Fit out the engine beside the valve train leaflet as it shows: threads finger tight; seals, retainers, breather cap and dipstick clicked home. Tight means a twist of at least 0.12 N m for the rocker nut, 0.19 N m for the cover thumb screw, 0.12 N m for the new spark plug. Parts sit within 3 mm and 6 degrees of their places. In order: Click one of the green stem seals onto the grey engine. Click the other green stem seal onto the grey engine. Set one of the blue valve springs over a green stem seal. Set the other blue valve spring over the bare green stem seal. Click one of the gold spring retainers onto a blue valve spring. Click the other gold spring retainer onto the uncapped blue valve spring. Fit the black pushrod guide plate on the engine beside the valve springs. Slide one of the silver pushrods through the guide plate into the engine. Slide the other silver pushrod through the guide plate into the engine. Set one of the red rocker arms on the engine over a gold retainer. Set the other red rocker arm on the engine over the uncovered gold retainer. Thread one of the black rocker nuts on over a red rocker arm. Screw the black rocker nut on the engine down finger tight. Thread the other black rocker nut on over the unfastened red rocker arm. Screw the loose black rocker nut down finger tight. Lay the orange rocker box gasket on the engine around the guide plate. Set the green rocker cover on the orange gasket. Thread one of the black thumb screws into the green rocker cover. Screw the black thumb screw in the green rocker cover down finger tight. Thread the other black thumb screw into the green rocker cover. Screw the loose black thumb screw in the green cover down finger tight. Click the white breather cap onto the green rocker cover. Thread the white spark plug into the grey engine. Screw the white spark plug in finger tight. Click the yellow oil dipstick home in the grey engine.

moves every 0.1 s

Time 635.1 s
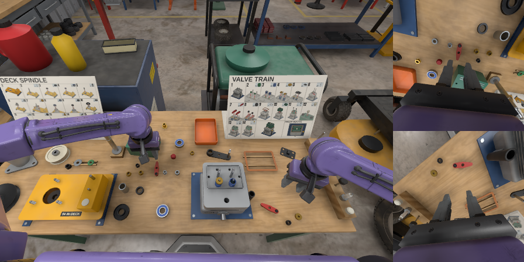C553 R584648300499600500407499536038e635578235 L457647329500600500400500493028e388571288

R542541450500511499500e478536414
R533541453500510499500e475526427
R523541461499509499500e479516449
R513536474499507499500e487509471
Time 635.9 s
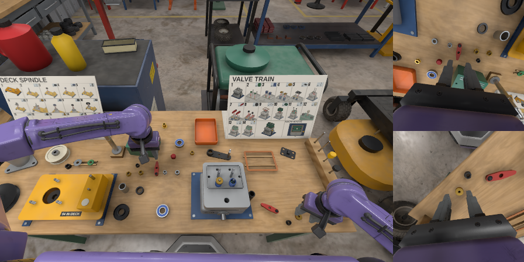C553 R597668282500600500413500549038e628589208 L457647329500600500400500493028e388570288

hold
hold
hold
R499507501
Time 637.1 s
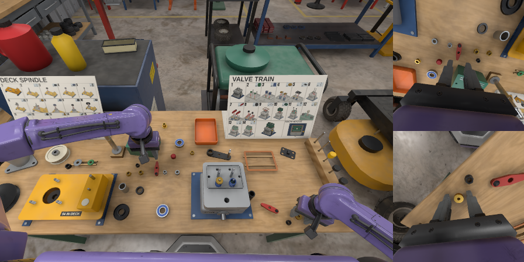C553 R597676283500600500413500549038e629589212 L457647330500600500400500493028e388570288

R500500500500500500462
hold
hold
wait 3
R499491501500499500500e497503495
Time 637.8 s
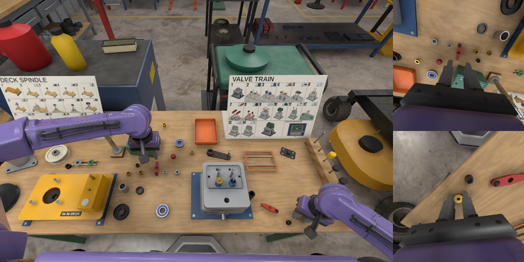C553 R597676283500600500413500549021e629589213 L457647330500600500400500493028e388570288

R498480504500498500500e498500495
R491468512500496500500e503497506
R484460522500495500500
R475456533500493500500
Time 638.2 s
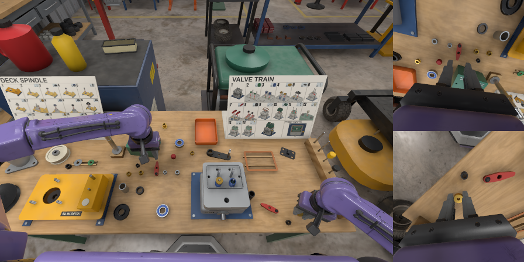C553 R595669286500600500411500546021e630589214 L457647330500600500400500493028e388571288

R469456540500492500500
R464457544500491500500
R461459544500490500500
R457458541500489500500
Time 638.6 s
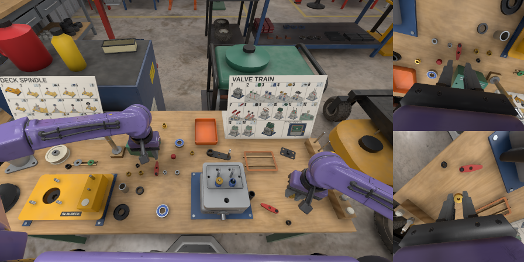C553 R584655298501600500407500538021e635579235 L457647329500600500400500493028e388570288

R454458537500489500500
R450457530500488501500
R446457522500487501500
R443457512500487501500
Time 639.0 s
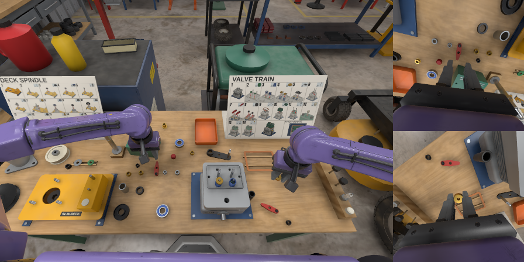C553 R570642309501600500403501526021e632561258 L457647329500600500400500493028e388570288

R441457503500487501500
R440458494500488501500e469460538
R440460488500489501500e467463534
R440464482500490501500e465465531
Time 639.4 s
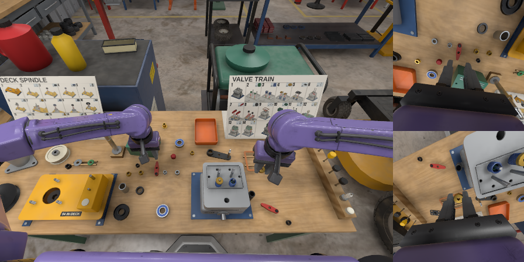C553 R551629308501600500401501513021e622548272 L457647329500600500400500493028e388570288

R441469479499490501500e462467529
R448479479499491501500e464473526
R457491482499492501500e468482523
R471505488500494501500e477492519
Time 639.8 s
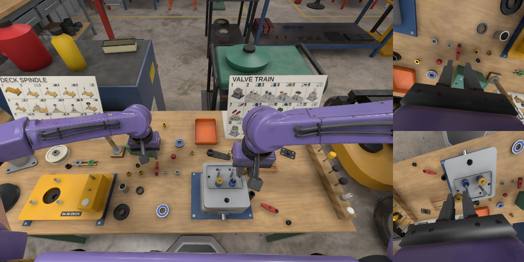C553 R535621302501600500400501503021e611538280 L457647330500600500400500493028e388571288

R483515493500496501500e485502516
R493519497
R498517499
R499512499
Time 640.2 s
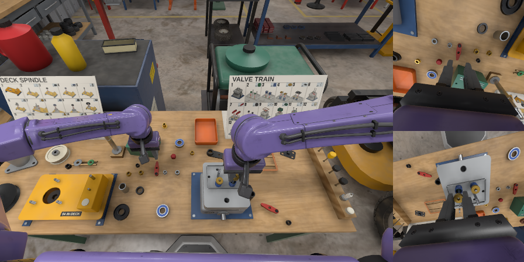C553 R530626300500600500400500499021e606539285 L457647329500600500400500493028e388570288

R499507500
hold
hold
hold
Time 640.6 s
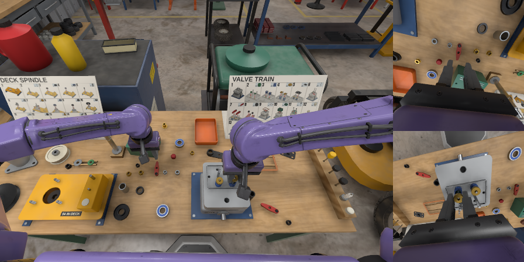C553 R530627300500600500400500499021e606539286 L457647330500600500400500493028e388570288

R500502499
R500504499
R500505498
R500506499
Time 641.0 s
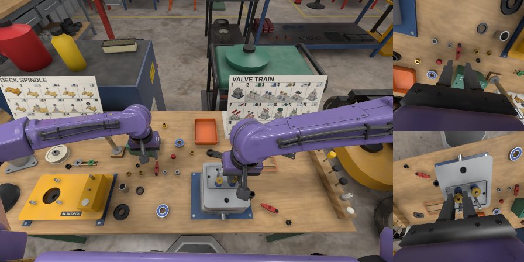C553 R530629300500600500400500499021e606540286 L457647330500600500400500493028e388570288

R500506500
R500506500
hold
hold
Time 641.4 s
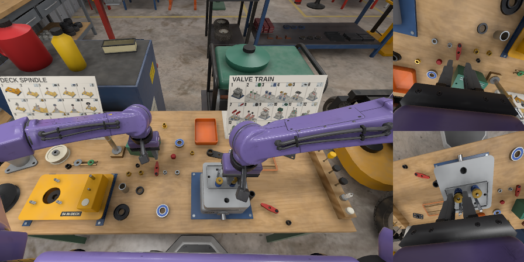C553 R530630300500600500400500499021e605540287 L457647329500600500400500493028e388570288

hold
hold
R501505500
R501509500
R500511500
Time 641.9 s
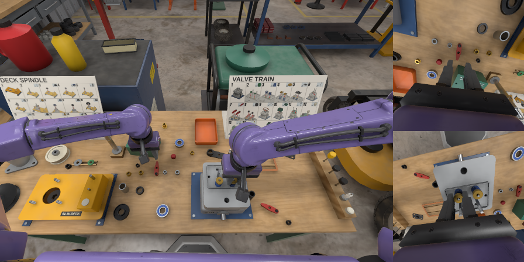C553 R530632300500600500400500499021e605541287 L457647330500600500400500493028e388570288

R500509500
R500509500e500507504
R500510500
R500510500
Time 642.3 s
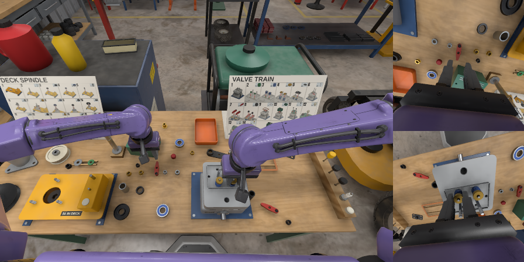C553 R530633301500600501400500499022e605542288 L457647330500600500400500493028e388571288

hold
R500505500
R500502500
R500499500
R500497500
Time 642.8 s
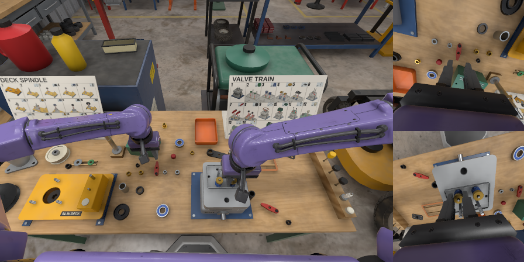C553 R530633300500600500400500499021e605542288 L457647330500600500400500493028e388570288

hold
hold
hold
hold
R500497500500499500510
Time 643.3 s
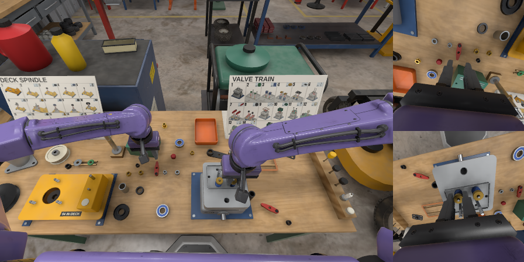C553 R530633300500600500400500499021e605542288 L457647329500600500400500493028e388570288

hold
hold
hold
R500495499
R501486500500501500500
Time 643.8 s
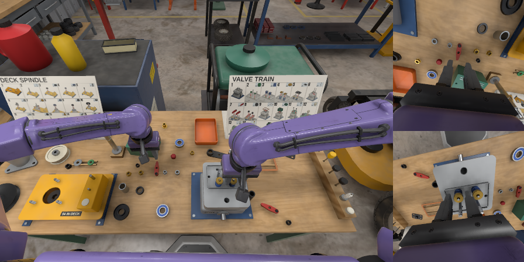C553 R530632300500600500400500498031e605541287 L457647330500600500400500493028e388570288

R503474502
R509465505500503500500e514490481
R517466510500504500495
R527474517500505500500
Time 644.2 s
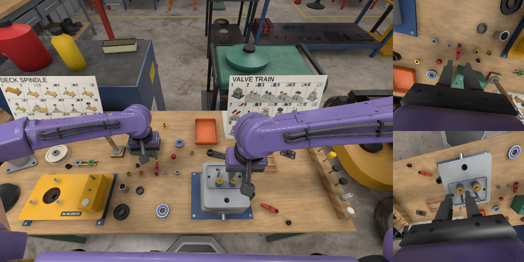C553 R532623302500600500400500501027e609538282 L457647330500600500400500493028e388571288

R538489524500506500500
R548503531500507500500e531521476
R553515535500508500500e531528478
R556523536500509500500e526530481
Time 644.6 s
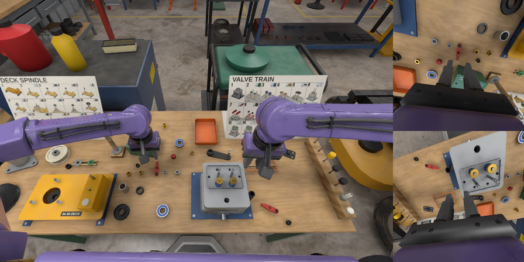C553 R545621310499600500400499508026e618543275 L457647330500600500400500493028e388571288

R557528536500509499500e522529484
R557530536500509499500
R557531536500510499500
R557531536500510499500
